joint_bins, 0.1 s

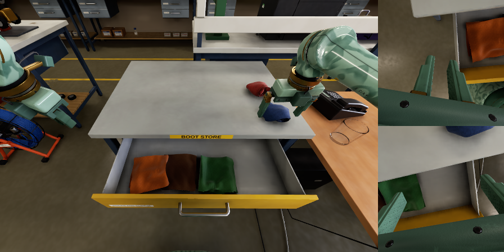R joints 86 52 -61 102 124 -131 93, 542 -299 930, 11 -4 -99, 0 -100 4, 110. L joints 80 70 -51 120 130 -128 72, 469 346 965, 18 1 -98, -33 -94 -7, 20. Torso joints 230. Base. Head 0 49. Camera 192 0 1261, 66 0 -75, 0 -100 0

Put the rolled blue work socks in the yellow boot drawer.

126 127 135 116 125 127 115 255 128 128 128 128 128 128 128 47 128 128 128 128 128 128
